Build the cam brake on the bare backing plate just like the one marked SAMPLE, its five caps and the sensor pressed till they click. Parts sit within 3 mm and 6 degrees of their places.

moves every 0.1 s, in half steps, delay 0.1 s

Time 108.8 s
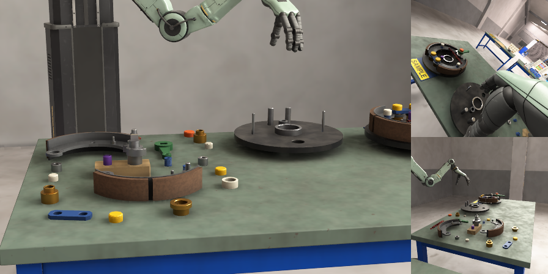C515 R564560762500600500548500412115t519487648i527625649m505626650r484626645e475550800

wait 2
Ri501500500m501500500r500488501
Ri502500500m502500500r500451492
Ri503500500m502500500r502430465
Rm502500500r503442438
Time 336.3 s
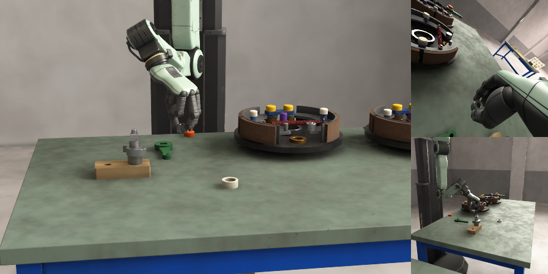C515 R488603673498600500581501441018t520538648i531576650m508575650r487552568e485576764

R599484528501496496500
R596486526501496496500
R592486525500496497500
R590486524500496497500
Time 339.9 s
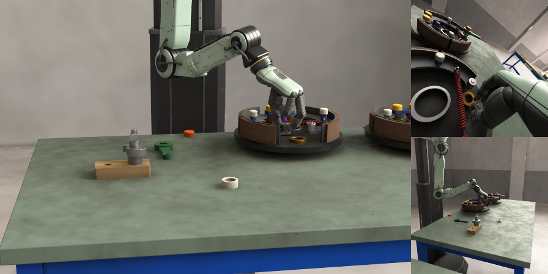C515 R558608691500600500586500449018t520537648i531575649m507574649r487552567e475575765

R502500501t500504499i500498499m500498499
R502498501t500499500i500501500m500501500
hold
Rt501500500i500501500m500501500
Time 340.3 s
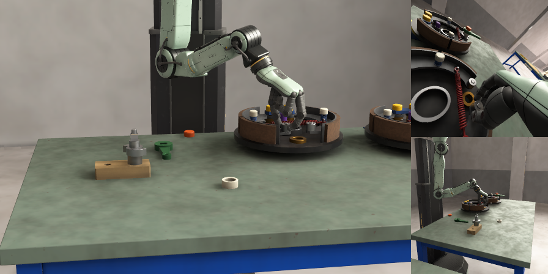C515 R558608691500600500586500449022t519535649i531576649m507576650r487552567e475575765

Rt501500500i500501500m500501500
Rt501498500i500503500m500503500
Rt500495500i500505501m500506500r500498504
Rt500495500r500497507
Rt500497500i500502500m501503500r500497508
R497494498i500501500r500499507
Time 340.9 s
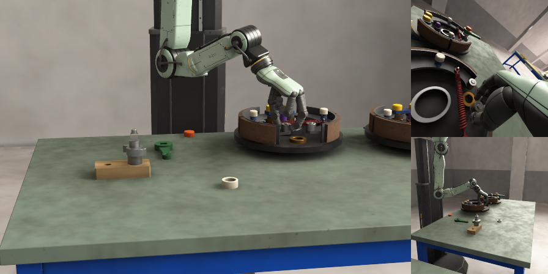C515 R558608692500600500586500449032t519531649i531581650m507582650r487550571e475575764

R491474496t500497500i500503500m501503500r500500505
R476460489500502500500m500503500r500500504
R442460474500506500500
R415470460500508500500i500501500
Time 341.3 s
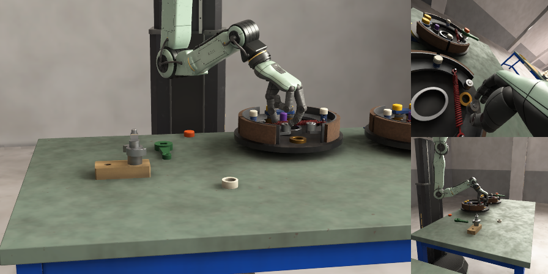C515 R555603690500600500586500448037t519528649i531584650m508584650r487548579e476575764

R406480456500508500500
R406488456502510501500
R407492457500510503500
R409494458500510503500
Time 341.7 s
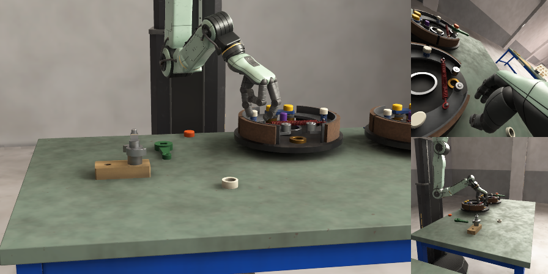C515 R535597681502600500582499443039t519527649i531585650m508585650r487548580e478575767

R407492457500510503500
R401490455500510503500
R398492452500510503500
R396492451500510503500
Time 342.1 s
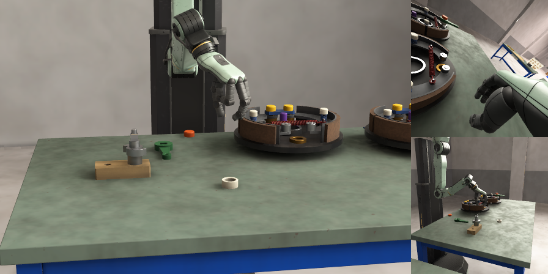C515 R514595672502600500578499437039t519527649i531585650m508585650r487548580e482576764

R392490448500510503500
R387490447500512503500
R383490446500512503500
R384488444499512504500
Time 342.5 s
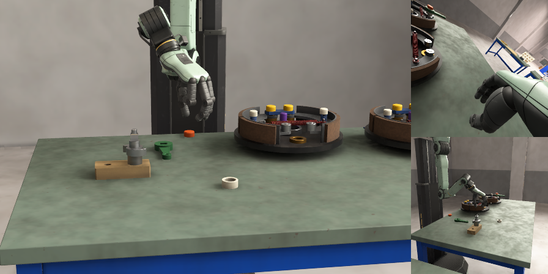C515 R490593662502600500572499431039t519527649i531585650m508585650r487548580e482576753

R386488445499512504500
R395492450500512503500
R410498456500510503500
R437508470500506503500
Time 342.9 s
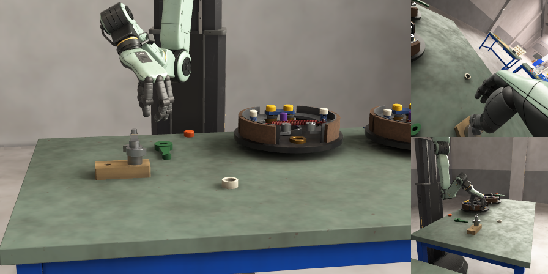C515 R466591651501600500566499425039t519527649i531585650m508585650r487548580e474574738

R463516482
R483514492499502502500
hold
hold
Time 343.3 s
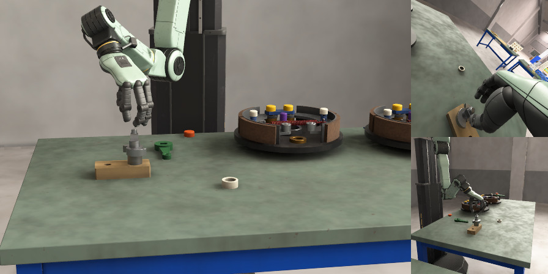C515 R456593646501600500564500423039t519527649i531585650m508585650r487548580e470573734

hold
R502520501
R502540501
R502550501502502501500
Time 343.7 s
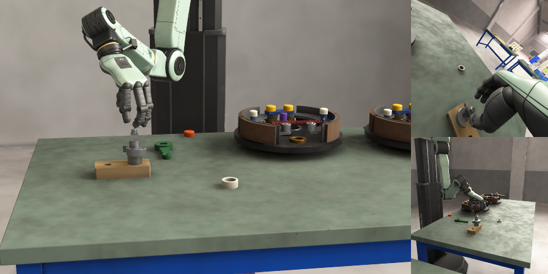C515 R456595646500600500563500423039t519527649i531585650m508585650r487548580e471573735

R502550501
R502542501499500502500
R500528500
R498514499
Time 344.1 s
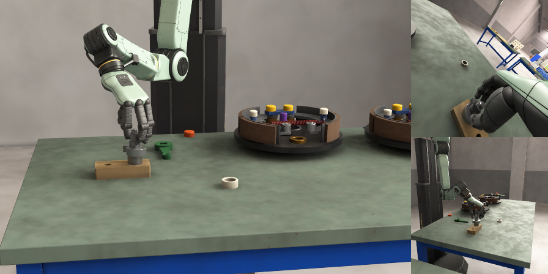C515 R456606647500600501563501422039t519527649i531585650m508585650r487548580e473574738

hold
hold
hold
Rt500504500i500496500m500497500
Rt500506500i500494500m500495500
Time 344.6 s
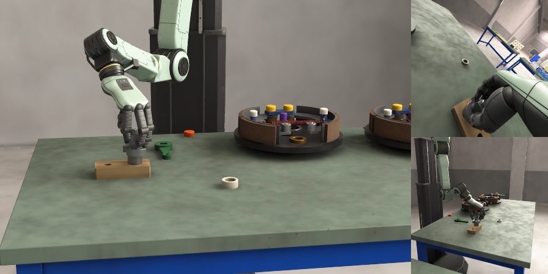C515 R456608646499600500563500422039t519527649i531585650m508585650r487548580e473574739

hold
Rt500505500i500494500m500495500
Rt500504500i500494500m500495500
Rt500504500i500494500m500495500
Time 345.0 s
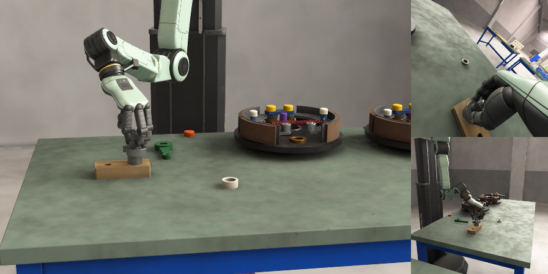C515 R456608646499600500563500422025t520534649i531577650m508579650r487548580e473574739

Rt500499500i500494500m500495500
Ri500499500m500495500
Rt501509497i499495498m500497498r500500499
Rt502526492i498488495m499491495r500500497
Rt504537486i497482493m499486493r500500496
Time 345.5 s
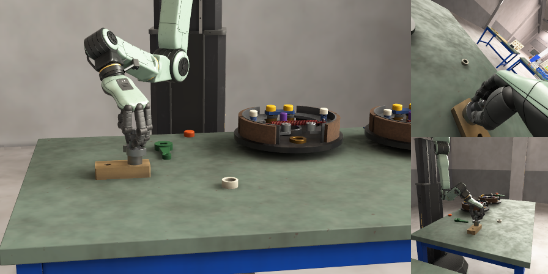C515 R456608646499600500563501422020t520535648i531573650m508574650r487548579e473574739

Rt503529490i497486495m499488495r500500496
Rt503530489i497484495m500488495r500500496
Rt503531488i497483494m500487494r500500497
Rr500501497
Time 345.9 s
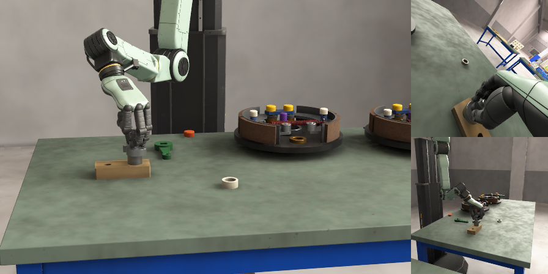C515 R456608647499600500563500422017t520537648i532573650m508574649r487548574e473574739

Rr500501497
Rt503529489i496485494m499488495r500501497
R502496501t503528490r500501497
R502492501
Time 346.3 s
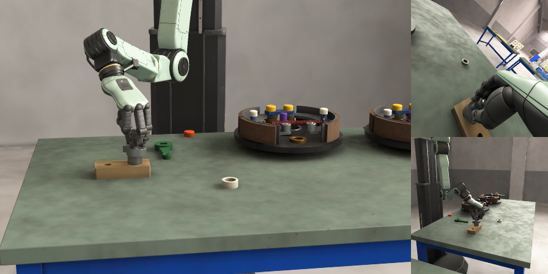C515 R456608647500600500563500422017t519537648i531573650m508574649r487549570e473574739

R500480500t504529489i497484494r500501498
R500464500t504533487i497482493m500486493r500502499
R502440501t505537484i497480492m500484492
R506410502t505538483i496479491m499483491
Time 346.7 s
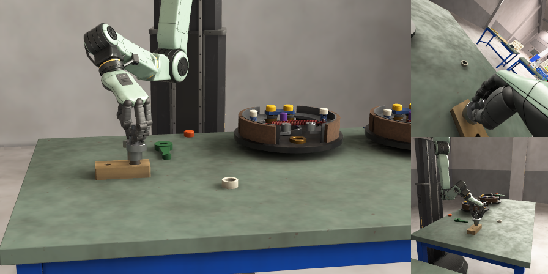C515 R456603647499600500563501422017t519537648i531573650m508574649r487551568e473574738

R524402508m499483492
R551418522
R576444533
R588468540
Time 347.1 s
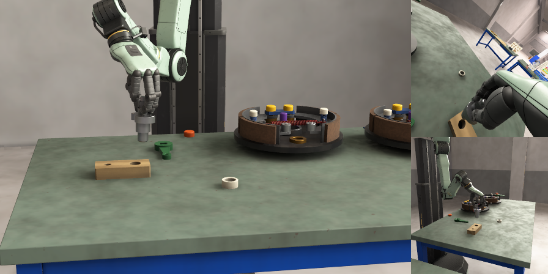C515 R464585650499600500563500422017t519538648i530574650m508574649r487552568e472573735

R596482543
R596488543
R594490542
R594492542500498497500
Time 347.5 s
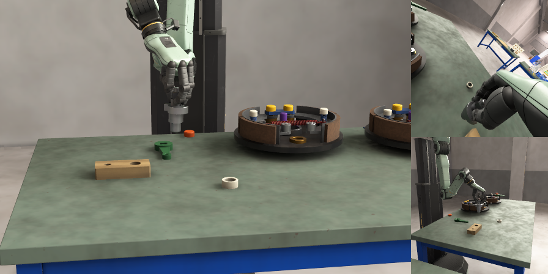C515 R485582658499600500563501422017t519538648i530574650m508574649r487552568e479575744

R594490542
R596490543
R594490542
R588490540
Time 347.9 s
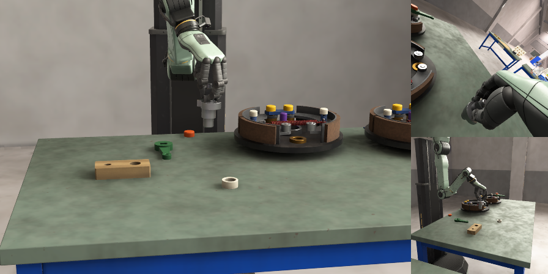C515 R506581667499600500563501423017t519538648i530574650m508574649r487552568e483576755

R585490537498500496500
R583490536
R583490536
R583490536
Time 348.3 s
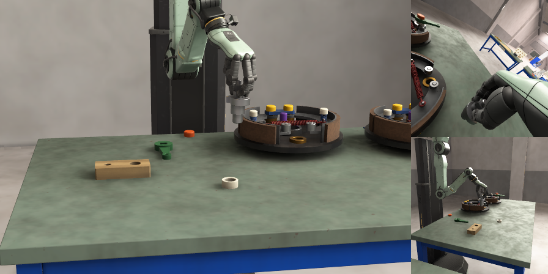C515 R525580675499600499563500423017t519538648i530574650m508574649r487552568e481576760

R583490536
R583490536
R585490537
R589492538
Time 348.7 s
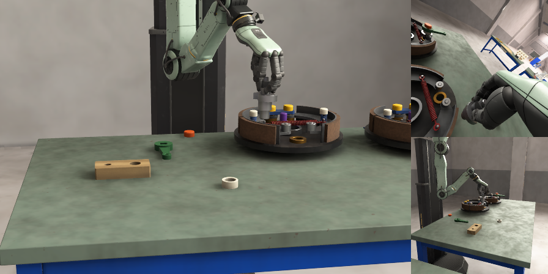C515 R544579683499600499563500423017t519538648i530574650m508574649r487552568e481576758

R591496539498498499500
R582512537
R565534530
R541544519
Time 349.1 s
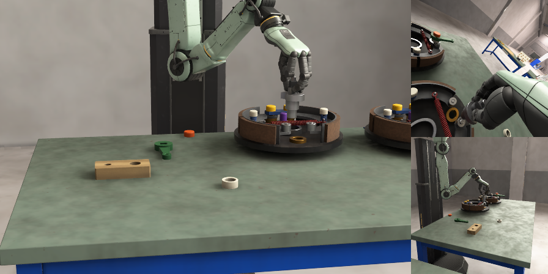C515 R563582691499600498564499423017t519538648i530574650m508574649r487552568e486576754

R515540507
R500526500
hold
hold
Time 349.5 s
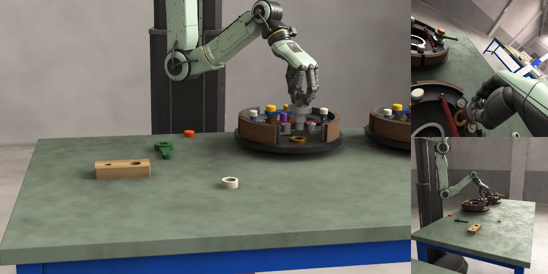C515 R567590692499600499564499423017t519538648i530574650m508574649r487552568e483576756

hold
hold
R497498500
R496500502500500497500
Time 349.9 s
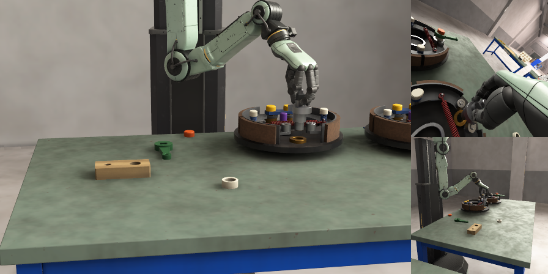C515 R567590692500600498564499423017t519538648i530574650m508574649r487552568e483576756

R496502502
R496504502
R499506502
R500506500
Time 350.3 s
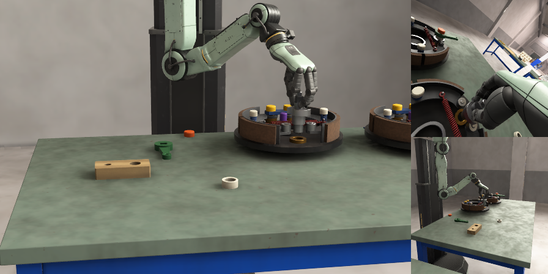C515 R566592693501600498564498423017t519538648i530574650m508574649r487552568e481576757

R500504500
R499504502
R499506502
R497506500
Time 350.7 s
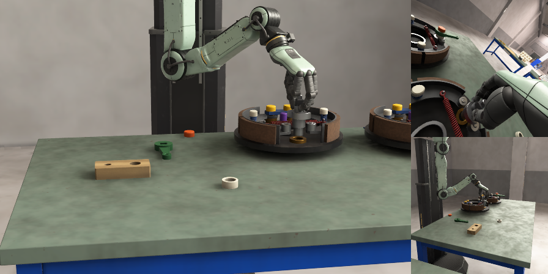C515 R567594693501600498564498423017t519538648i530574650m508574649r487552568e480576758

R497506500
R500506500
R502506501
R500504500
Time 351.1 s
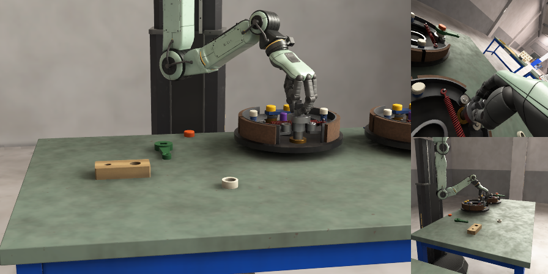C515 R567597693501600498564498423017t519538648i530574650m508574649r487552568e479576759

R500504500
R500506500
R500506500t505537484m499482491
R500504500
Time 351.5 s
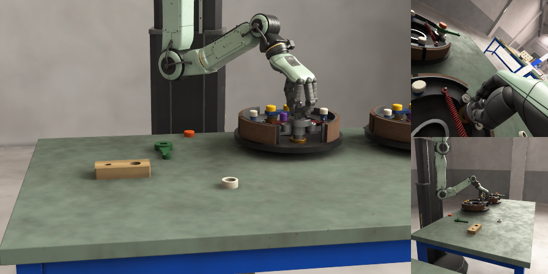C515 R567599693501600499564498423017t519538648i530574650m508574649r487552568e478576759

R499502502
R497504500
R498504499
R500504500
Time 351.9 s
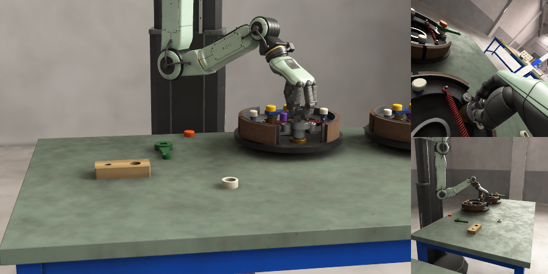C515 R566601693501600499564498423017t519538648i530574650m507574649r487552568e477576760

R500504500
R498504499
hold
R497502500
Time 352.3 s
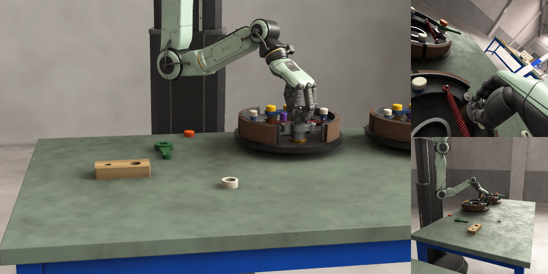C515 R567603693501600498564498423017t519538648i530574650m507574649r487552568e477576760

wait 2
R498504499t503528490i498483494m500486494
Rt501510497i500494498m500495498
R498502499t500499500i500501500m500501500
Ri499501500
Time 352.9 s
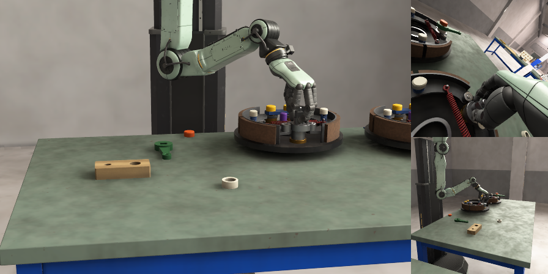C515 R567603693501600498564498423018t519537648i531574650m508574649r487552568e477576760

R498500499i499501500m500501500
Rt500500499i499501500m500501500
R499498502t500498500i499502500m500503500
Rt500494500i500507499m500507500r500499503
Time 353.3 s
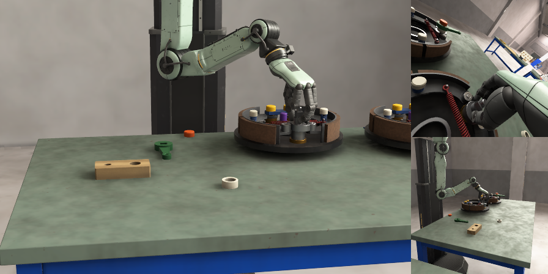C515 R566603692501600498564498423023t519535648i530577650m507576649r487552568e477576760

R500500500t500494500i500507499m500507500r500499506
Rt500496500m500504500r500499506
R498496499i501502500m501501500r500499506
R494480491t500496500i501503500m501504500r500498505
